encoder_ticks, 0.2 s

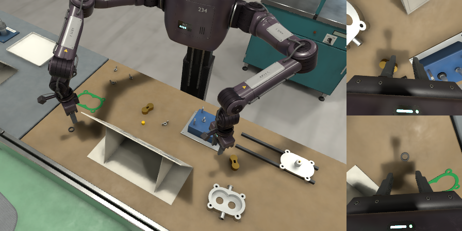R joints 100 41 -126 64 -66 19 -27, 583 -377 95, 0 0 -100, -62 -78 0, 50. L joints 103 46 -120 96 -69 7 -86, 499 258 106, -1 0 -100, -69 -72 1, 38. Torso joints 853. Base. Camera 1157 257 1088, -59 -18 -78, -36 93 5
3180,2516,616,2773,1300,2265,1742,50,3215,2575,688,3135,1263,2126,1071,38,853,0,0,2048

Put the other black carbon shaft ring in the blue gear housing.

3097,2485,638,2660,1330,2277,1681,50,3194,2567,682,3115,1284,2115,1073,38,854,0,0,2048
